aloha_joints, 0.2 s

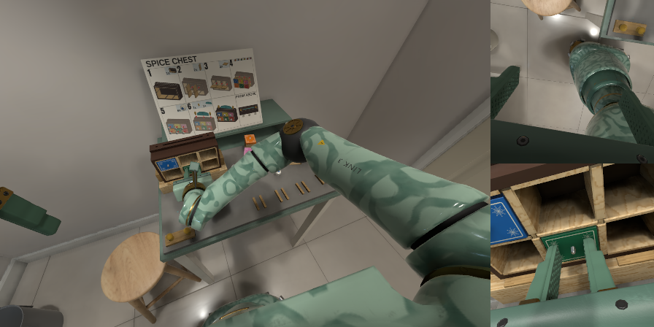R joints 88 -2 -122 92 39 -102 -27, 550 59 900, 94 8 -34, 8 -100 0, 26. L joints 146 70 -109 137 161 -119 107, 306 275 1126, 0 0 -100, 0 -100 0, 110. Torso joints 313. Base. Head -16 48. Camera 151 -21 1347, 64 -18 -74, -27 -96 0
[2.545, 1.214, -1.895, 2.383, 2.804, -2.081, 1.862, 1.00, 1.540, -0.044, -2.129, 1.608, 0.687, -1.788, -0.475, 0.24, 0.313, 0.000, 0.000, 0.000, -0.274, 0.840]

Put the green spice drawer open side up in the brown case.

[2.544, 1.214, -1.895, 2.382, 2.803, -2.080, 1.862, 1.00, 1.535, -0.037, -2.126, 1.626, 0.691, -1.810, -0.466, 0.24, 0.313, 0.000, 0.000, 0.000, -0.271, 0.840]
